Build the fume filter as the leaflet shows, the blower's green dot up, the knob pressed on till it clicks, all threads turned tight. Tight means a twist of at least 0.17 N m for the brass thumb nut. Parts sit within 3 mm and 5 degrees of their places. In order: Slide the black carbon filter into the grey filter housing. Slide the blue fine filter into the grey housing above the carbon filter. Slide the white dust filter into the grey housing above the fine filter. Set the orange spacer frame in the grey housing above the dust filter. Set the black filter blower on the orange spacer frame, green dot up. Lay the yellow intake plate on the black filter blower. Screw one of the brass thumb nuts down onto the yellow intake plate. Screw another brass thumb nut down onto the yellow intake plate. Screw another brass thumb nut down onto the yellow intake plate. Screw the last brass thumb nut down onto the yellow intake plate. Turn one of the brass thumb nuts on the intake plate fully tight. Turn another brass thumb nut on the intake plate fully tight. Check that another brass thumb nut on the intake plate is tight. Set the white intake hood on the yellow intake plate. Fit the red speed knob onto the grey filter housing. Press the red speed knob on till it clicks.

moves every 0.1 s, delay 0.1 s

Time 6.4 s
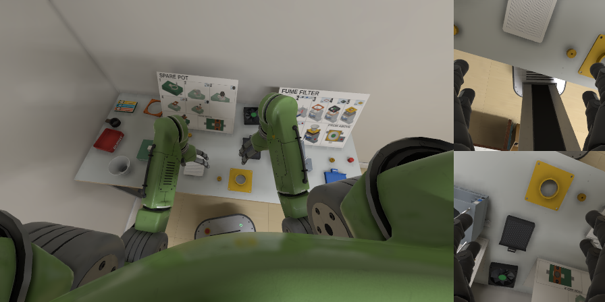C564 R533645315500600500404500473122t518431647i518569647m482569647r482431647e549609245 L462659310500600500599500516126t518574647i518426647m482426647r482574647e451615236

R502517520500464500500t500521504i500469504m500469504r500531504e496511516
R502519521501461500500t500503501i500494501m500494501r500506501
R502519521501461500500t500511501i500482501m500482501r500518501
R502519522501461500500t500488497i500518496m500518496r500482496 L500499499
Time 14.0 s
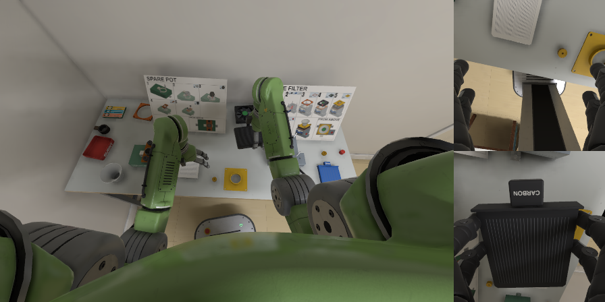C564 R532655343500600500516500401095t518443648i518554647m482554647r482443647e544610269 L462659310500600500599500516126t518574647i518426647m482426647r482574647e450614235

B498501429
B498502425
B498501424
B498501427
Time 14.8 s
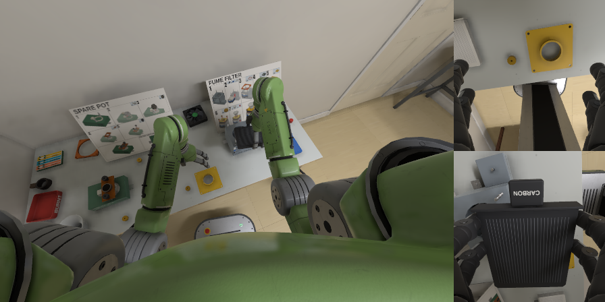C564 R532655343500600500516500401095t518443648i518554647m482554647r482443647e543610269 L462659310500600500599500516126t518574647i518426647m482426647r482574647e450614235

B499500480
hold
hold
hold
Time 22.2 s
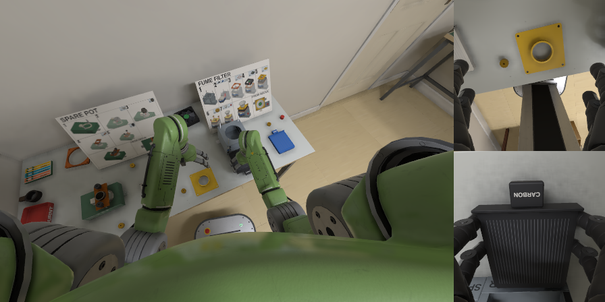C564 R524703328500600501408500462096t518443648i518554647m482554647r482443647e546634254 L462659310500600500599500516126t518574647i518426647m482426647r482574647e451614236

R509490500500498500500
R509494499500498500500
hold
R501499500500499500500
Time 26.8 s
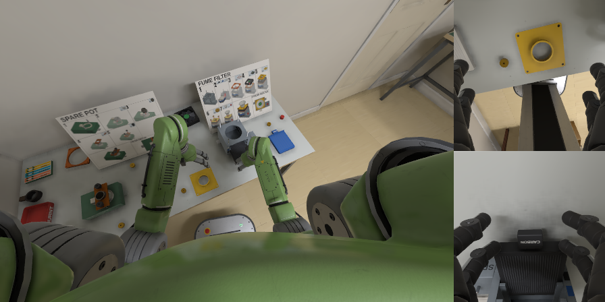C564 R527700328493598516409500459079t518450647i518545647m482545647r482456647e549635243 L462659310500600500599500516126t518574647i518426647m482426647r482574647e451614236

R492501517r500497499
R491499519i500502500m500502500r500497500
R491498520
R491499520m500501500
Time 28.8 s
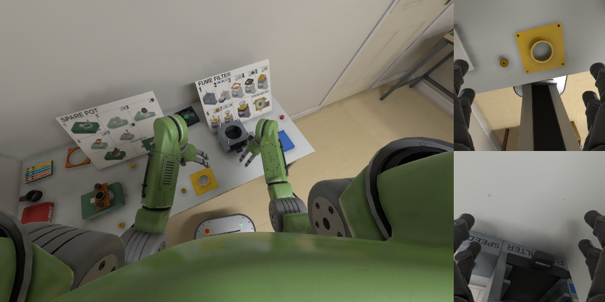C564 R536695340491599506440500420120t518432647i518568647m482568647r482432647e547633258 L462659310500600500599500516126t518574647i518426647m482426647r482574647e450614236

R532487514498457494500
R531488514499457495500
R528490514500457496500e504486520 Le500501500
R526493516501457496500
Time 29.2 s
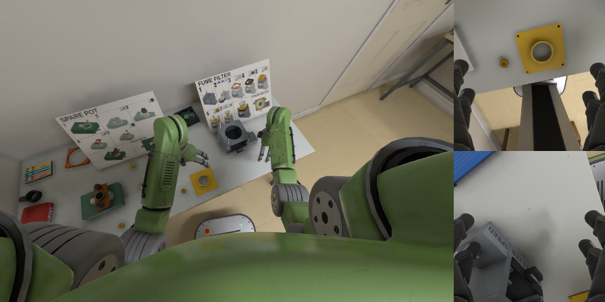C564 R550690346496600500497500400120t518432647i518568647m482568647r482432647e548629268 L462659310500600500599500516126t518574647i518426647m482426647r482574647e450614236

R523496518501458497500
R520499519501457498500
R518500519501457499500
R518500518501457499500
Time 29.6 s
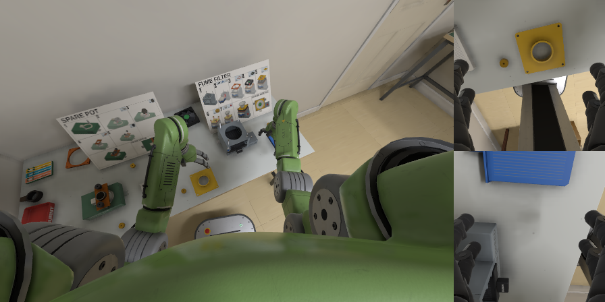C564 R559690354499600500556500417120t518432647i518568647m482568647r482432647e550625277 L462660310500600500599500516126t518574647i518426647m482426647r482574647e450615236

R518499517501458500500
R518498517501457500500
R519497516501457500500
R519497515500457499500
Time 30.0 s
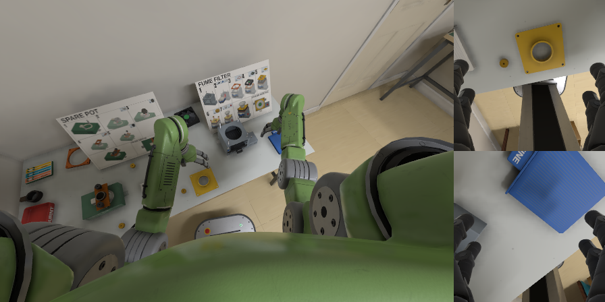C564 R567690362499600500594501466120t518432647i518568647m482568647r482432647e553621285 L462660310500600500599500516126t518574647i518426647m482426647r482574647e450615236

R519498514500458499500
R517500514500460500500
R515505511501467500500
R511510508501475500500
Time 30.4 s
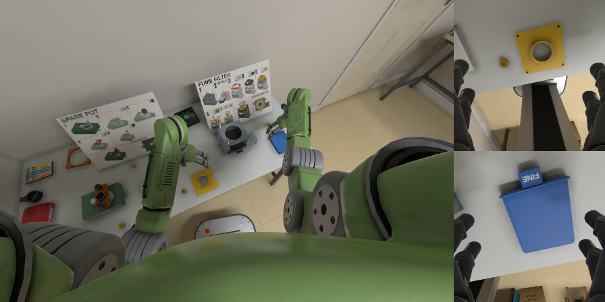C564 R574690368500600499597501523120t518432647i518568647m482568647r482432647e557616293 L462660310500600500599500516126t518574647i518426647m482426647r482574647e450615235

R506515503501486500500
R502516501501494500500
R499511499
R499503499
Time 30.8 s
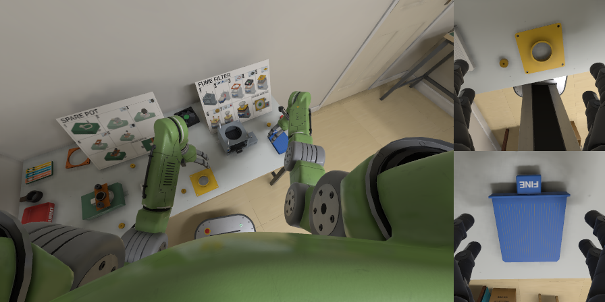C564 R577696369499600499591501541120t518432647i518568647m482568647r482432647e559616296 L462660310500600500599500516126t518574647i518426647m482426647r482574647e450615235

hold
hold
R500506499
R500514500
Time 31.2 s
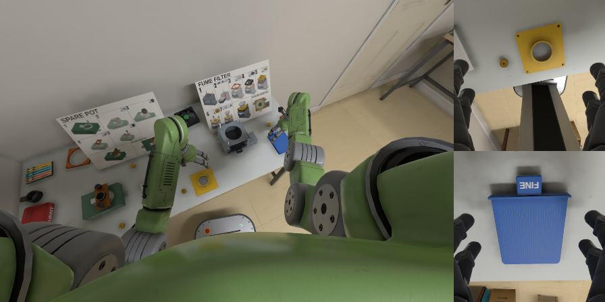C564 R577697370500600500591500541120t518432647i518568647m482568647r482432647e559616297 L462660310500600500599500516126t518574647i518426647m482426647r482574647e450615235

R500518500
R500519499500500499500
R500517499
R499513499
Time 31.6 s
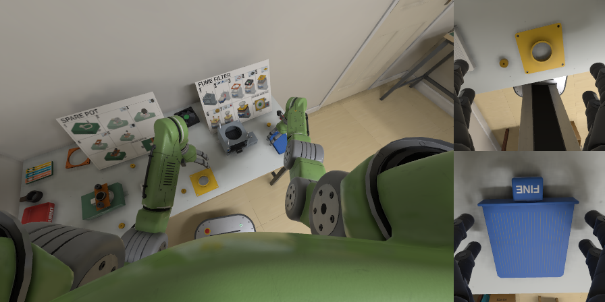C564 R577705370500600499591500541120t518432647i518568647m482568647r482432647e559617299 L462660310500600500599500516126t518574647i518426647m482426647r482574647e450615235

R499507499
R499502498
hold
hold
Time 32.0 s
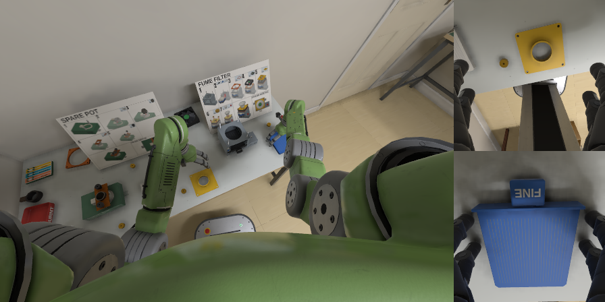C564 R577708370500600500591500541120t518432647i518568647m482568647r482432647e560618300 L462660310500600500599500516126t518574647i518426647m482426647r482574647e450615235

R500499499t500504500i500498500m500497500r500502500
Rt500509500i500492500m500492500r500508500
Rt500512500i500489500m500488500r500512500
Rt500509500i500489500m500489500r500511500
Rt500506500i500497500m500496500r500504500
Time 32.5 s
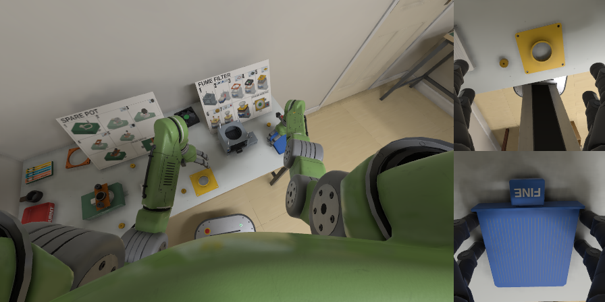C564 R577708370500600500591500541108t518439647i518563647m482562647r482437647e560618300 L462660310500600500599500516126t518574647i518426647m482426647r482574647e450615235

Rt500499501i500493501m500491501r500508501
Rt500514502i500471500m500469500r500530500
Rt500529500i500451494m500450493r500549493
R499498499t500536497i500447490m500446489r500557489
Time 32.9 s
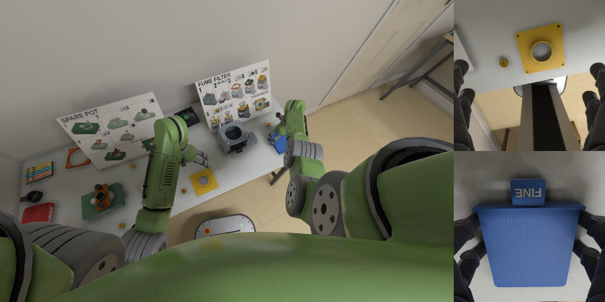C564 R577708370500600500591500541098t518442647i518556647m482556647r482443647e560618300 L462660310500600500599500516126t518574647i518426647m482426647r482574647e450615235

R499492499
R500485499
R500477499
R500473499
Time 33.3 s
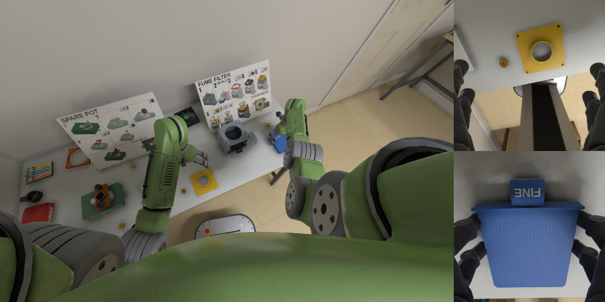C564 R577705370500600500591500541095t518443647i518555647m482555647r482443647e559618298 L462660310500600500599500516126t518574647i518426647m482426647r482574647e450615235

R499476499
R499483499
R499491499
hold
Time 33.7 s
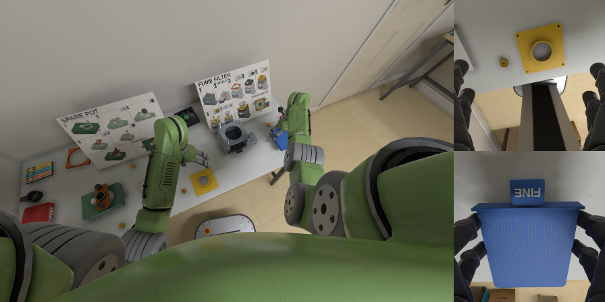C564 R577696370500600500591500541095t518443647i518555647m482555647r482443647e559616296 L462660310500600500599500516126t518574647i518426647m482426647r482574647e450615236

R500499499
hold
R499499498500501500500
R495498495500507500500
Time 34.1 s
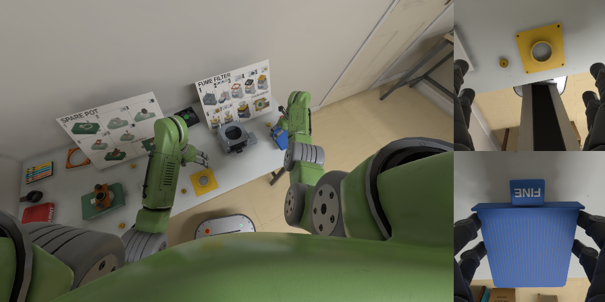C564 R577695370500600500591500541095t518443647i518555647m482555647r482443647e559616296 L462660310500600500599500516126t518574647i518426647m482426647r482574647e450615235

R490497490500515500500
R484496483500525500500
R479496478500532500500
R476495475500537500500
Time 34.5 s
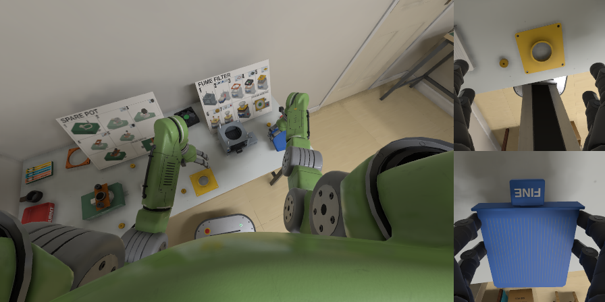C564 R573695366500600500598500521095t518443647i518555647m482555647r482443647e557618292 L462660310500600500599500516126t518574647i518426647m482426647r482574647e450615235

R475495474500539500500
R475496474500540500500
R475496474499540500500
R475496473499540501500
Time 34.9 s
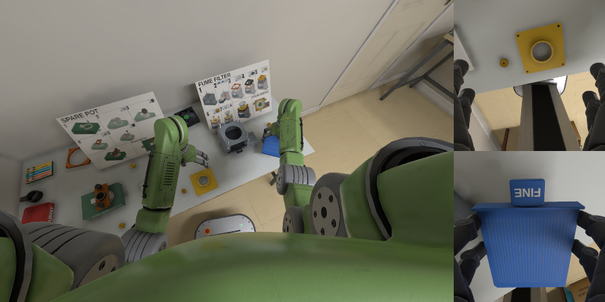C564 R563693356500600500594500466095t518443647i518555647m482555647r482443647e552624280 L462660310500600500599500516126t518574647i518426647m482426647r482574647e450615236

R475497472500541501500
R475498472500541500500
R475499472499540500500
R476499472499540500500
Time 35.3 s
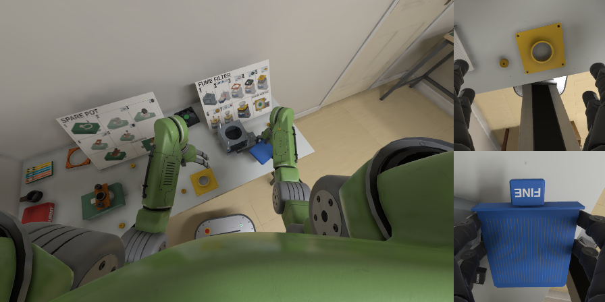C564 R553692345500600500560500420095t518443647i518555647m482555647r482443647e548627268 L462660310500600500599500516126t518574647i518426647m482426647r482574647e450615236

R477499473500540500500
R479499475500540500500
R480499477500540501500
R482499479500540501500
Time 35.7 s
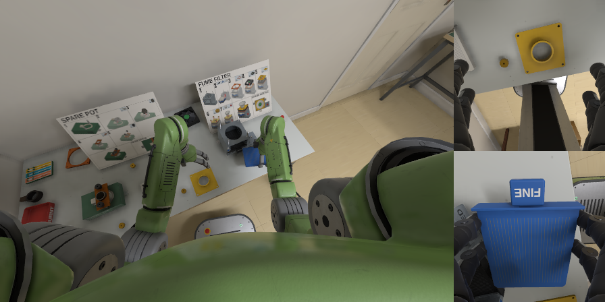C564 R543691334501600500506500400095t518443647i518555647m482555647r482443647e547630257 L462660310500600500599500516126t518574647i518426647m482426647r482574647e451615236

R484499481499540500500
R485499483499540500500
R486499485500540501500
R486500487500539501500
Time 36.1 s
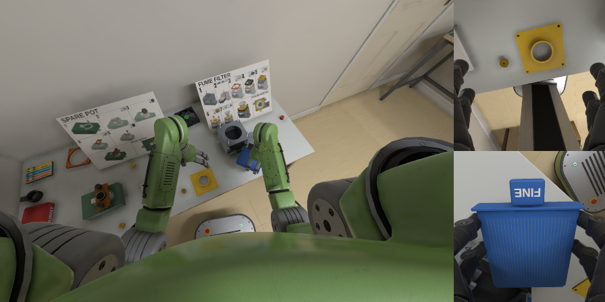C564 R536691327501600500450500413095t518443647i518555647m482555647r482443647e547632250 L462660310500600500599500516126t518574647i518426647m482426647r482574647e451615236

R486500490500537500500
R487502497499530500500
R489504504500521500500
R490506510500511501500
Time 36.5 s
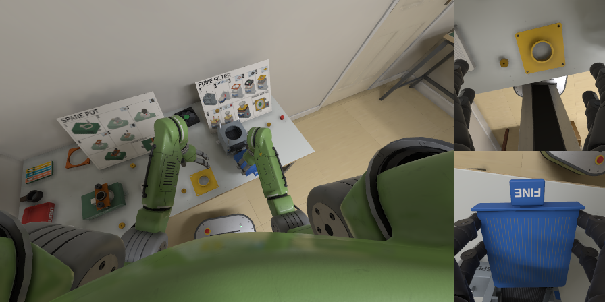C564 R530692323501600500414500449095t518443647i518555647m482555647r482443647e548633248 L462660310500600500599500516126t518574647i518426647m482426647r482574647e450615236

R492506512500504501500
R496503508
R499500502
hold
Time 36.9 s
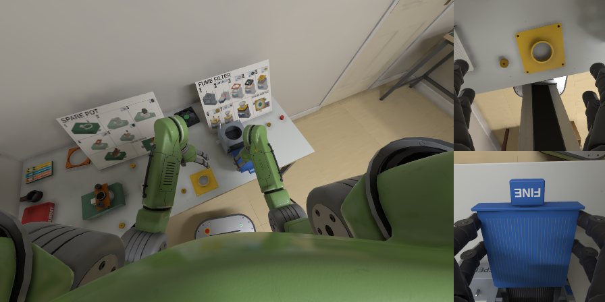C564 R527694327500600499409500459095t518443647i518555647m482555647r482443647e547634253 L462660310500600500599500516126t518574647i518426647m482426647r482574647e451615236

hold
hold
hold
R497500505
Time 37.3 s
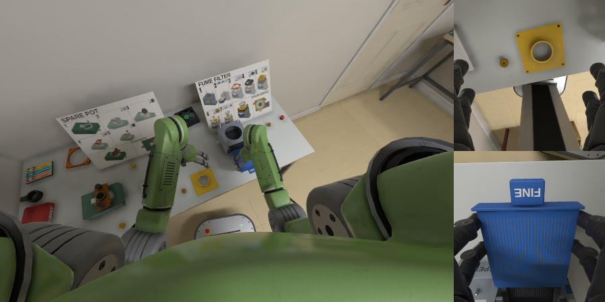C564 R527694327500600500409500459095t518443647i518555647m482555647r482443647e547634253 L462660310500600500599500516126t518574647i518426647m482426647r482574647e450615236

R495499510500500499500
R494499511
R494499510
R494499511
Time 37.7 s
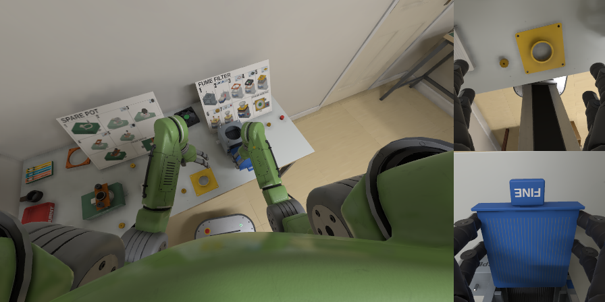C564 R526694330501600499409500459095t518443647i518555647m482555647r482443647e545634257 L462660310500600500599500516126t518574647i518426647m482426647r482574647e451615236

R494499514
R493499517
R492499518
R491499517
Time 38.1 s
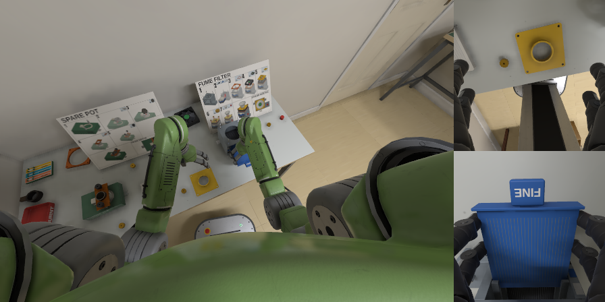C564 R523694337501600499409500459095t518443647i518555647m482555647r482443647e544634263 L462660310500600500599500516126t518574647i518426647m482426647r482574647e451615236

R493499514
R496499508
hold
hold
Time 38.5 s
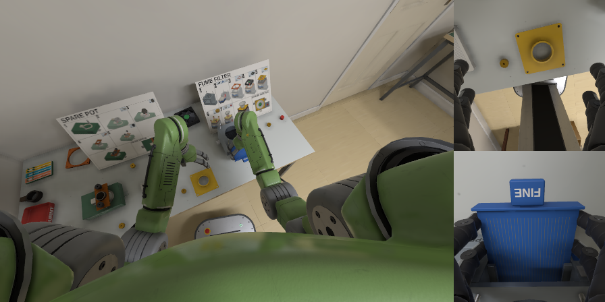C564 R520694342501600499409500459095t518443647i518555647m482555647r482443647e542633269 L462660310500600500599500516126t518574647i518426647m482426647r482574647e451615235

hold
Rt500526500i500460496m500459495r500544495
Rt500509501i500486501m500486501r500515501
Rt500499500i500501500m500501500r500499500
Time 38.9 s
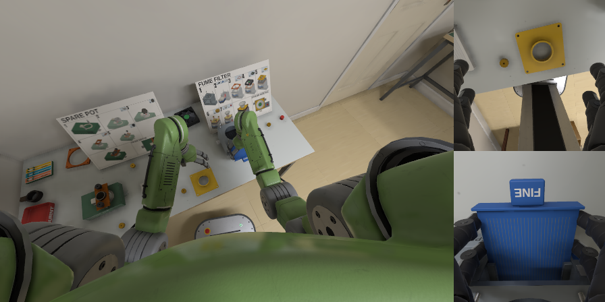C564 R520694343501600499409500459096t518443647i518555647m482555647r482443647e542633269 L462660310500600500599500516126t518574647i518426647m482426647r482574647e451615236

Rt500499500i500501500m500501500r500499500
Rt500499500i500501500m500501500r500499500
Rt500498500i500501500m500501500r500498500
R501494498t500495499i500505500m500505500r500495500
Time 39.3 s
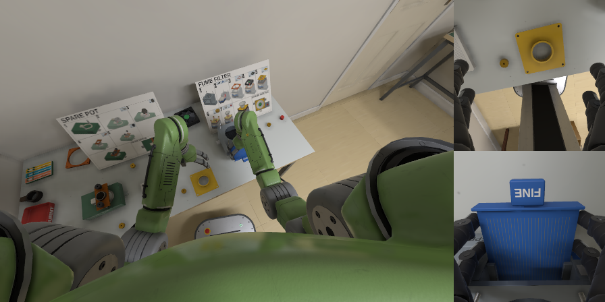C564 R520694343501600499409500459101t518441647i518558647m482558647r482440647e542633269 L462660310500600500599500516126t518574647i518426647m482426647r482574647e451615236

R501488497i500506500m500505500r500495500
R501486497500499500500t500498500i500504500r500498500
R500488497i500501499r500501500
R501493498500500500500t500501500
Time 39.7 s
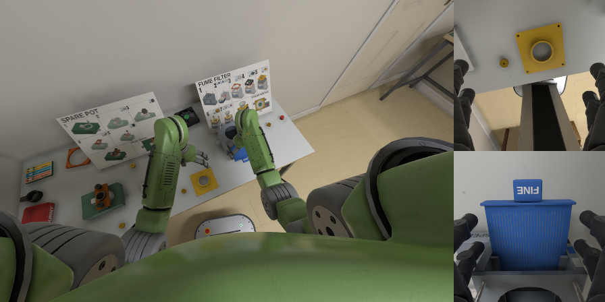C564 R520689342501600500409500458111t518436647i518563647m482562647r482436647e542632268 L462660310500600500599500516126t518574647i518426647m482426647r482574647e451615236

R500497499
hold
hold
R504500491503500501500t500503500i500497500m500498500r500502500
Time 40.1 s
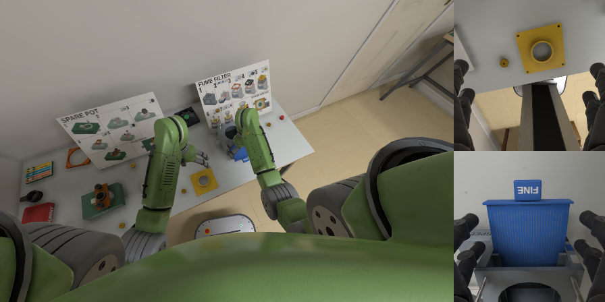C564 R520688342501600500409500458109t518437647i518563646m482562647r482438647e542632268 L462660310500600500599500516126t518574647i518426647m482426647r482574647e451615236

R509499481506500503500t500508500i500491500m500492500r500508500
R514499471509501504500t500511500i500487500m500489500r500512500
R515499468510501505500t500509500i500489500m500489500r500512500
R513502473508500504500t500506500i500494500m500496500r500505500
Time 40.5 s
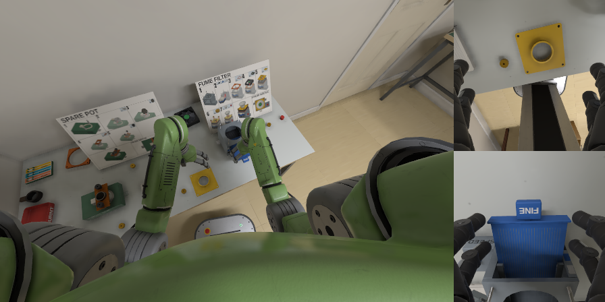C564 R524688334496600509409500459090t518447647i518552646m482554647r482447647e546634257 L462660310500600500599500516126t518574647i518426647m482426647r482574647e451615235

R508506482505500503500t500504500i500497500m500496500r500503500
R504514491t500502501i500486500m500487500r500513500
R501520498501500500500t500496500i500499500m500499500r500502500
R497516506t500501500m500501500
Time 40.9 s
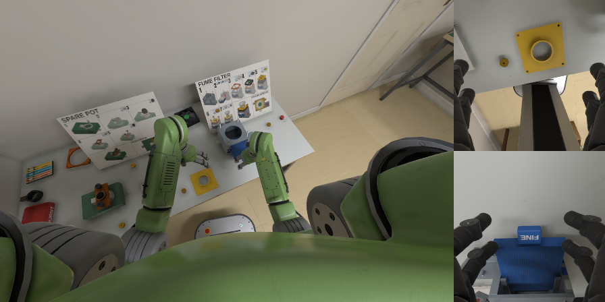C564 R527692328493599516409500459075t518451647i518543646m482544647r482456647e549635244 L462660310500600500599500516126t518574647i518426647m482426647r482574647e450615236

R494509512
R492502517
R491499519
R490498520
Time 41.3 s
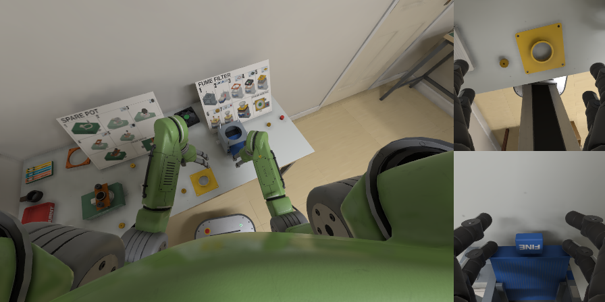C564 R525696333493598516409500459079t518452647i518547646m482547647r482453647e548636248 L462660310500600500599500516126t518574647i518426647m482426647r482574647e450615236

R490498520
R492499517
R494499514
R495498511
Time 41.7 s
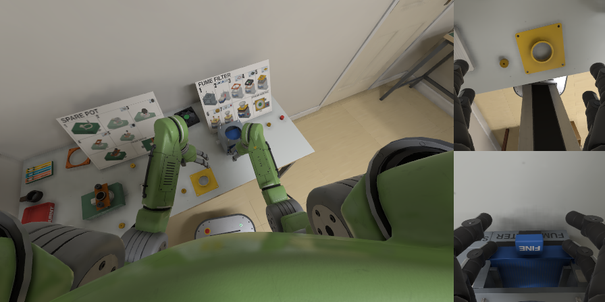C564 R521695341493599516409500459079t518452647i518547646m482548647r482453647e546636256 L462660310500600500599500516126t518574647i518426647m482426647r482574647e451615236

R496498508
R498499504
R499499501
hold
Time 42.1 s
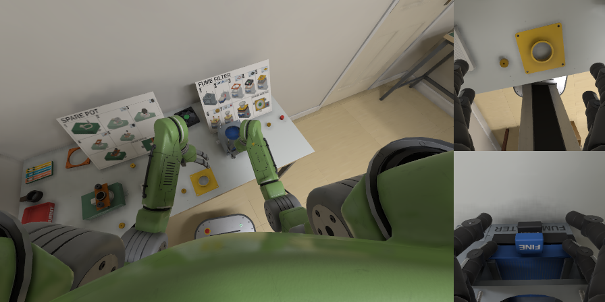C564 R520695344493599516409500459079t518452647i518547646m482548647r482453647e544636260 L462660310500600500599500516126t518574647i518426647m482426647r482574647e450615236

Rr500499500
R500499499
R504499491m500501499
R509498481
R514493466499500500500
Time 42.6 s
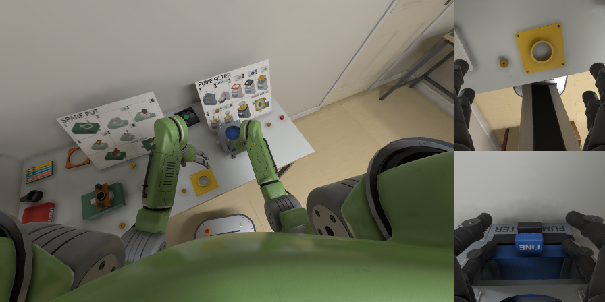C564 R520695343493598516409500459079t518452647i518547646m482548647r482452647e545636259 L462660310500600500599500516126t518574647i518426647m482426647r482574647e451615236

R517486456498500499500
R517479451497500498500m500500501
R516474450495500498500
R515473451495500498500
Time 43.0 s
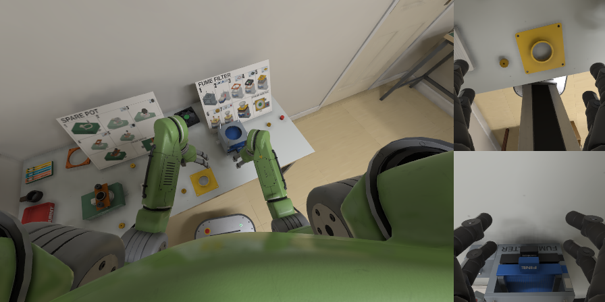C564 R526690327494599514409500459079t518452647i518547646m482549646r482452647e549635244 L462660310500600500599500516126t518574647i518426647m482426647r482574647e450615236

R515473452495500498500
R516473452494500497500
R516473452494500497500
R515474453495500498500
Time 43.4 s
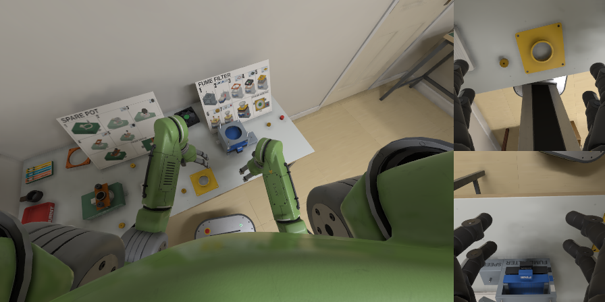C564 R533678307497600508409500459079t518452647i518547646m482548647r482452647e553629228 L462660310500600500599500516126t518574647i518426647m482426647r482574647e451615236

R514475456495500498500e506488469
R511481466496500498500e504494478
R507488477497500499500e502497486
R503494488e501497494
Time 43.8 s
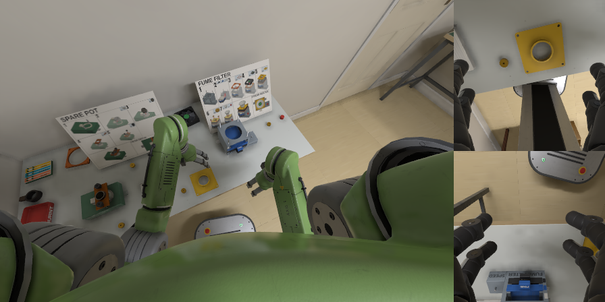C564 R539667290499600502409500459079t518452647i518547646m482548647r482452647e555623216 L462659310500600500599500516126t518574647i518426647m482426647r482574647e450614237

Re500499499 Le500495499
hold
hold
hold
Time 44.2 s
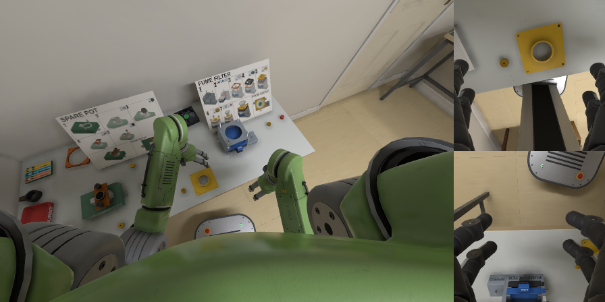C564 R539666287500600501409500459079t518452647i518547646m482548647r482452647e555622213 L462659310500600500599500516126t518574647i518426647m482426647r482574647e450613236

hold
B496500495
B485501482
B470503464
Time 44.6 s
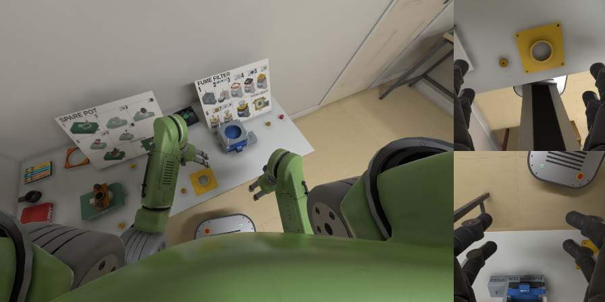C564 R540666286500600500409500459079t518452647i518547646m482548647r482452647e555622213 L462659310500600500599500516126t518574647i518426647m482426647r482574647e451613236

B457504449
B450505440
B449505440
B454505446
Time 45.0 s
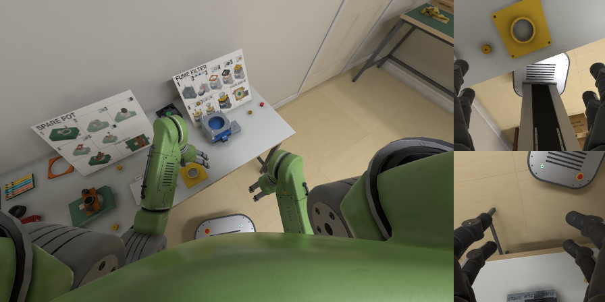C564 R539666286500600500409500459079t518452647i518547646m482548647r482452647e555622216 L462658309500600500599500516126t518574647i518426647m482426647r482574647e449613236

B466503459
B482502478
hold
hold
